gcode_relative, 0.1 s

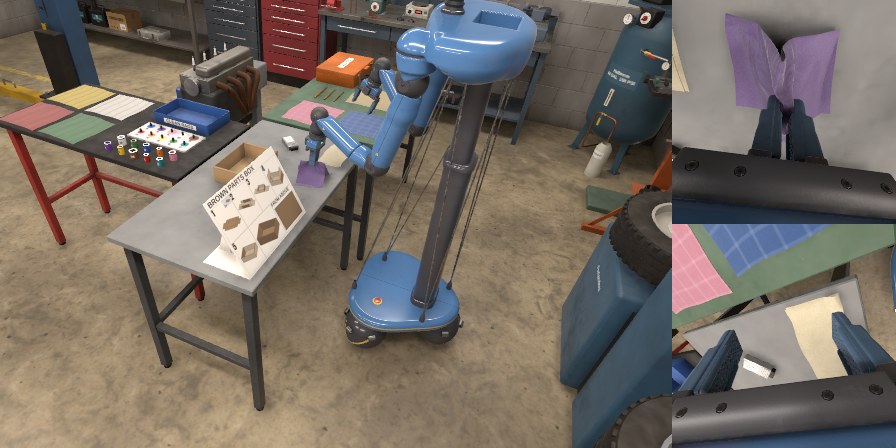R 429 -335 196, 36 0 -93, -91 24 -35, 94. L 479 104 88, 10 0 -100, 1 100 0, 12. Base. Camera -237 1626 1093, 28 -73 -62, -91 -40 6

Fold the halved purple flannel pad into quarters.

T2 G91 G1 X5.3 Y1.6 Z10.6 A-0.2 B-1.3 C1.0 S6.6
